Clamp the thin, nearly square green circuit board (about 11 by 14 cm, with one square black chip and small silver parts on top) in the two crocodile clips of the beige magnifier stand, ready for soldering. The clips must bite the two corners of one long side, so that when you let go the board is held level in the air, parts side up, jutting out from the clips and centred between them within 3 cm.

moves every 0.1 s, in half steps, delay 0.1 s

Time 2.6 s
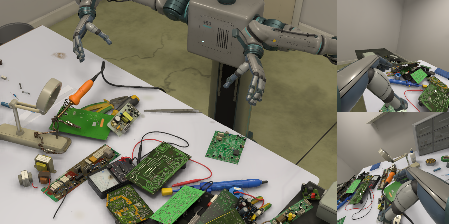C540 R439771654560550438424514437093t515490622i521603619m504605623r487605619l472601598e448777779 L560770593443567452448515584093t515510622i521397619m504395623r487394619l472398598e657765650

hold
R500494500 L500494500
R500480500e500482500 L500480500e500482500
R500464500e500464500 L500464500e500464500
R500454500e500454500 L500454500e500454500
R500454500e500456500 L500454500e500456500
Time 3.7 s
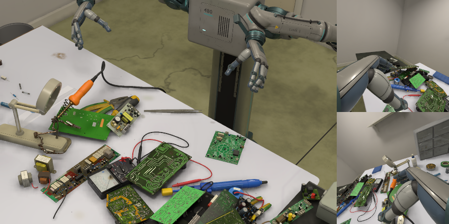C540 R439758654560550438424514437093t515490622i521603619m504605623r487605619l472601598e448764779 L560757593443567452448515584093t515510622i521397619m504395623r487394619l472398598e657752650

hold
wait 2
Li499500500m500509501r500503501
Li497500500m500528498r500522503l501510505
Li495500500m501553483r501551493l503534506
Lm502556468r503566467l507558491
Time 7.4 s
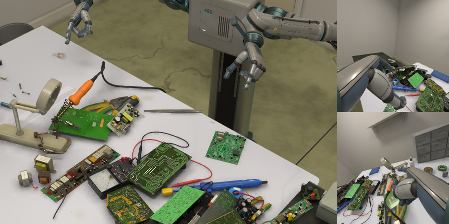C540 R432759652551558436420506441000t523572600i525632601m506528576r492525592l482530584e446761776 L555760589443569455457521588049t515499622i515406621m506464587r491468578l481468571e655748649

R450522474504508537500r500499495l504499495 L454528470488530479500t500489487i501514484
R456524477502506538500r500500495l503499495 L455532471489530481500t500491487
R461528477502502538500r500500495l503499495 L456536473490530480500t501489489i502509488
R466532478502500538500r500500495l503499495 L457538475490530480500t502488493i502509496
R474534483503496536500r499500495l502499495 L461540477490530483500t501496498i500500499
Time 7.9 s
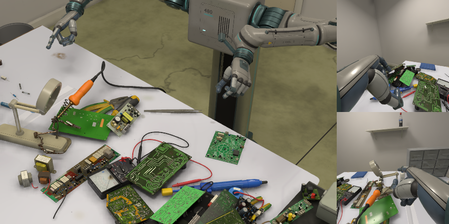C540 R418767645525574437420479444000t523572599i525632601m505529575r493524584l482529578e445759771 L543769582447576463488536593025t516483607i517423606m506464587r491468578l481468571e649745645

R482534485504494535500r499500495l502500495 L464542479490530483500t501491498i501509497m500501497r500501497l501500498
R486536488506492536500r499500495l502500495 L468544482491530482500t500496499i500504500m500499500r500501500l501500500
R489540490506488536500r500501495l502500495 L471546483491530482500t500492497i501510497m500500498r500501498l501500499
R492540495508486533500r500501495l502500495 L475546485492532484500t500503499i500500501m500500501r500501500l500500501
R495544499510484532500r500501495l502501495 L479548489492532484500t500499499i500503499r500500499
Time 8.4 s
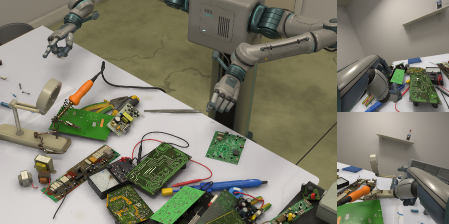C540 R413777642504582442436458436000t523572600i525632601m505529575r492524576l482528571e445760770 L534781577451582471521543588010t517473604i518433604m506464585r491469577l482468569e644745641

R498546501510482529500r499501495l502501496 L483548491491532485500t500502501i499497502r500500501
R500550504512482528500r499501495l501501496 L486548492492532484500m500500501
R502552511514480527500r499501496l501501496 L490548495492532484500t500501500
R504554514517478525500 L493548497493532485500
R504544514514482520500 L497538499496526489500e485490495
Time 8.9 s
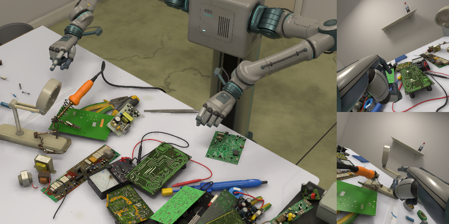C540 R412791644490587452461452421000t523572600i525632601m505529575r492526569l481529565e445762771 L530794575457588480552543574013t517475604i517430605m506464587r491469578l482468570e640744639

R502530511510490513500 L500524500498518492500e487488498
R501520509507492508500l502500500 L502516499499512494500e490488499
R501518509509492507500 L501516502499510494500e486482499
R504520507509492507500e502488499 L501516502499510494500e482476501
R506522506507492508500e503470498 L500516500497512495500
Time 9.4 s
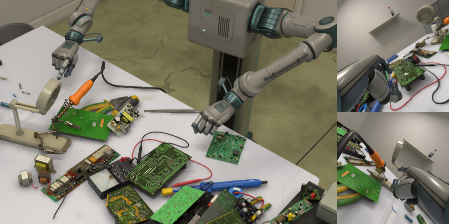C540 R413799647485590459475457413000t523572599i525632601m505529575r492526569l482529564e445761772 L530801576461591484566540564013t517475604i517430606m506464587r491469578l482468570e636739639

R513520499506490506500e506436487 L498518504499512494500
R502520508509492507500e514406480 L497518507500512496500
R491518520509498507500e520406479 L504514500500510496500
R494520520509498507500e520426479 L508512498497508495500e445446514
R499524514509496507500e518444475 L506510499497508495500e453462512
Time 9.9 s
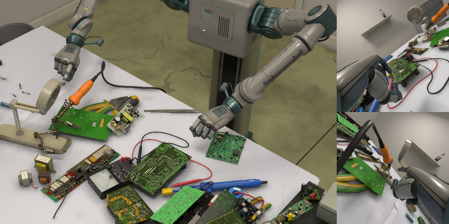C540 R413804650482592464483461410000t523572599i525632601m505529575r492526569l482529564e449741767 L531804576463592486574538556013t517475604i517430606m506464587r491469578l482468570e625727641

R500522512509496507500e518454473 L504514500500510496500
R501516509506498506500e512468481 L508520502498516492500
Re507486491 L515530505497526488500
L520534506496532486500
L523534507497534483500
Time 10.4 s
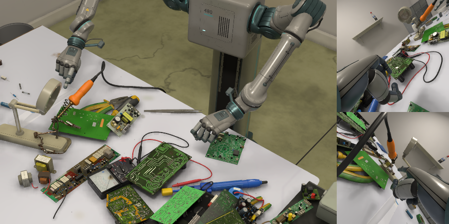C540 R413807652478592468486465407000t523572599i525632601m505529575r492526569l482529564e451734763 L534810576468594489585533541013t517475604i517430606m506464587r491469578l482468570e613722642

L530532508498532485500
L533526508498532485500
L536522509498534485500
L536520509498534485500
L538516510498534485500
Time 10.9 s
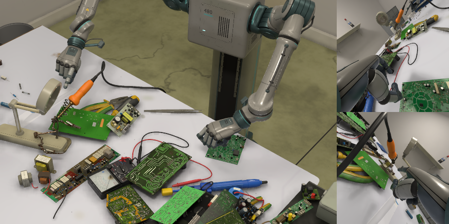C540 R413807652478592468486465407000t523572600i525632601m505529575r492526569l482529564e451734763 L544817579480598495597521511013t517475604i517430606m506464587r491469578l482468570e607723640

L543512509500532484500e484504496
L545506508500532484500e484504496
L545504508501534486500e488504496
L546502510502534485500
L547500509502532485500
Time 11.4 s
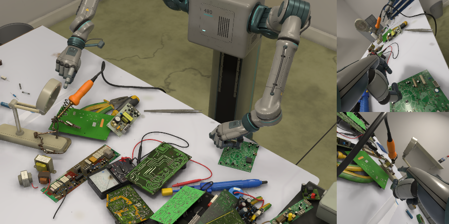C540 R413807652478592468486465407000t523572599i525632601m505529575r492526569l482529564e451734763 L556819581493600499598507480013t517475604i517430606m506464587r491469578l482468570e604724639

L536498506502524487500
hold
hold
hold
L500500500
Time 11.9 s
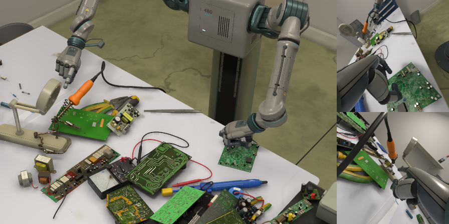C540 R413807652478592468486465407000t523572599i525632601m505529575r492526569l482529564e451734763 L562819583500600500594500467013t517475604i517430606m506464587r491469578l482468570e604725639

hold
L516504488
L541510468
L554514458
L552516459500498500500
L537518473
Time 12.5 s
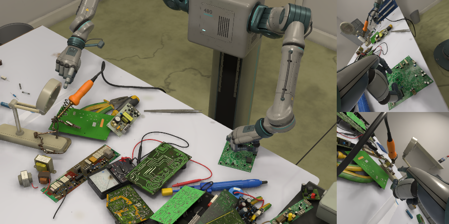C540 R413807652478592468486465407000t523572599i525632601m505529575r492526569l482529564e451734763 L571821576500600501594500467013t517475604i517430606m506464587r491469578l482468570e608731635

L516520488
L502522496
L500522500
L500522500
L500520500
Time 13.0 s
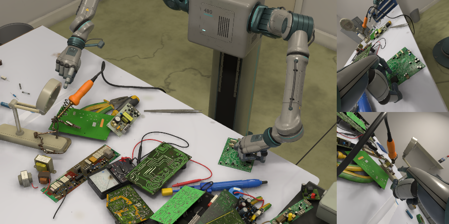C540 R413807652478592468486465407000t523572600i525632601m505529575r492526569l482529564e451734763 L574827574500600501595500468013t517475604i517430606m506464587r491469578l482468570e608735632

L500516500
hold
hold
Lt500499500i500500501
Lt500495501i500504501
Lt500495500
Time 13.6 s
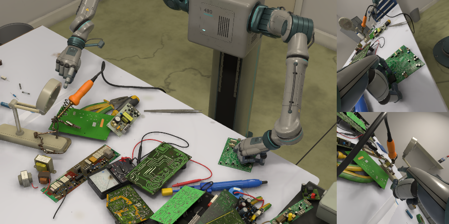C540 R413807652478592468486465407000t523572600i525632601m505529575r492526569l482529564e451734763 L574829574500600500595500468012t517474604i517431604m506464587r491469578l482468570e609736632

hold
Lt500497500i500504500
Li500504500
Lt500503500i500504500
Li500504500
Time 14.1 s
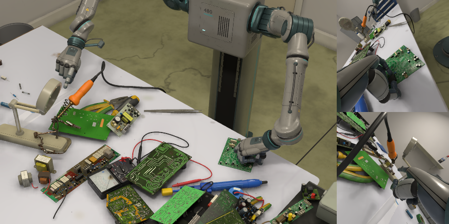C540 R413807652478592468486465407000t523572599i525632601m505529575r492526569l482529564e451734763 L574829574500600500595500468004t517469604i518436604m506464587r491469578l482468570e609736632

Li500504500
Li500504500
Lt501497499i500501500m500500499r500500499
Lt501494498i501503498m500501497r500501497l501500497
Lt501491497i501505497m500502496r500501496l502501496
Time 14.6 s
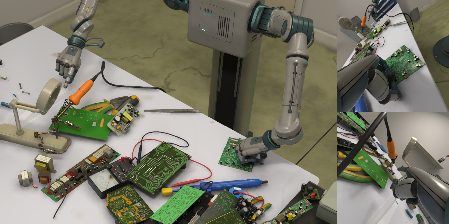C540 R413807652478592468486465407000t523572600i525632601m505529575r492526569l482529564e451734763 L574829574500600500595500468004t517471603i519440603m506464586r491469578l482468570e608736632

Lm500502496r500501496
Lt500493498i501508497m500502496r500501496l502500496
Lm500502496r500501496l501500496
Lm500501496r500501496
Lm500501496r500501496l501501496
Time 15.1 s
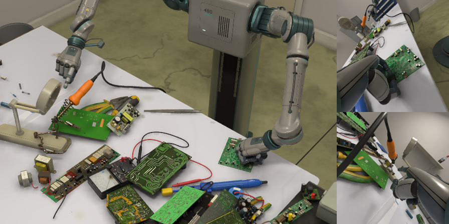C540 R413807652478592468486465407000t523572599i525632601m505529575r492526569l482529564e451734763 L574829573500600500595500468000t517468604i519439604m507467580r492471572l483469563e608736632

L498502501m500501496r500501496l501500496
L498496501m500501496r500501496
L500488500m500501496r500501496l500500497e494492506
L500478500
L500466500m500500497r500500497
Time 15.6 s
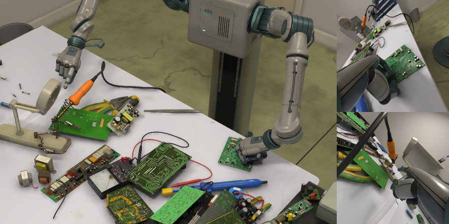C540 R413808652478592468486465407000t523572600i525632601m505529575r492526569l482529564e451735763 L574827573500600500595500468000t517467605i519439604m507468574r492472567l484469558e608734633

L500456500
L500464500
Li502509495m500499498r500499498
L500496500
hold
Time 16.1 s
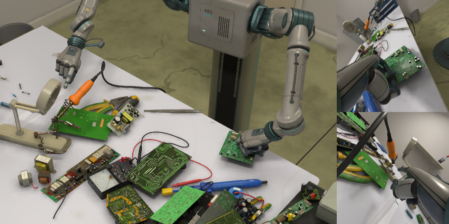C540 R413807652478592468486465407000t523572600i525632601m505529575r492526569l482529564e451735763 L574820574500600500595500468000t517467605i519439604m507468571r492472565l483469557e609731635

hold
L488474503
L468434505
L443420511500496500500
L421436517502486499500e463460527
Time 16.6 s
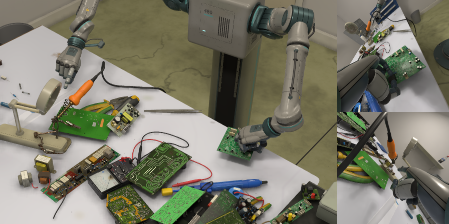C540 R413807652478592468486465407000t523572600i525632601m505529575r492526569l482529564e451735763 L570810574500600500595500468000t517467605i519439604m507467570r492472565l483469557e607726638

L406464519503478498500e452468524
L396488518504472500500e447476520
L396502518504468500500e444484520
L395504519504466500500e441486522
L394504522502466499500e440490524
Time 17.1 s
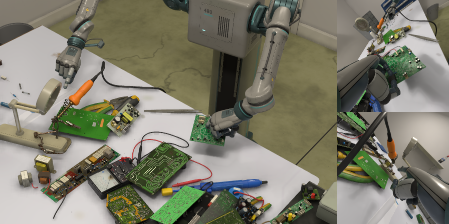C540 R413808652478592468486465407000t523572600i525632601m505529575r492526569l482529564e451734763 L543804579501600503600499492000t517467605i519439604m507467570r492472565l483469557e592719644

L393504520502468499500e438494525
L393504520503468501500e434500526
L393504520503468501500
L393506520502468499500
L393506520502466499500
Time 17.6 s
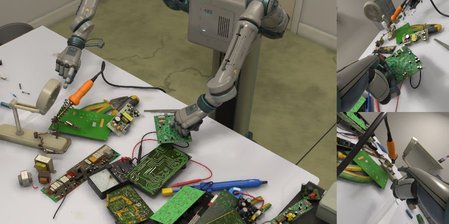C540 R413807652478592468486465407000t523572599i525632601m505529575r492526569l482529564e451734763 L514805584501600506597498523000t517467605i519439604m507467570r492472565l483469557e573720652

R490502495499500505500e510472470 L412504516502472499500
R486504485500494507500e529436424 L439502511503482501500
R495508480502488508500e522456431 L459500506501486502500
R501512478502486508500e499496468 L465502504500488500500e480510510
R493512481501492509500e481528500 L464502506500488500500e484512505
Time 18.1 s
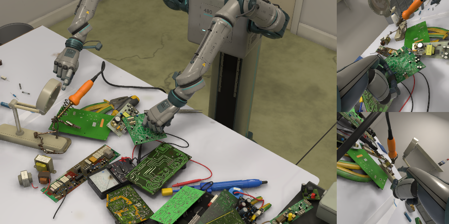C540 R411809649475591468494465406000t523572600i525632601m505529575r492526569l482529564e454727752 L495806588500600508591497542000t517467605i519439604m507467570r492472565l483469557e562724657

R489512481501496509500e479532501 L456502508500488500500e481514504
R495518461508494509500e500502446 L441508510502484499500e473524502
R505526434517492509500e528474383 L426516512502482499500e465538500
R515530423521494504500e548472359 L425524510501488502500e468546494
R519524428516496500500e554486372 L432528508e476550487
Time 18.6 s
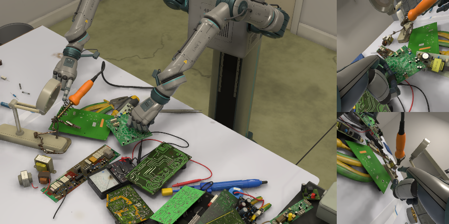C540 R410814638470592474502473404000t523572600i525632601m505529575r492526569l482529564e457726731 L479808590500600509584495554000t517467605i519439604m507467570r492472565l483469557e554733657

R518514438509498499500e539502409 L441528507e480554482
R516508449e520512444 L447528509t501494496i501508496m500500499r500500498e482554483
R508504470 L467518503e489536490
Le497512495
L500498500
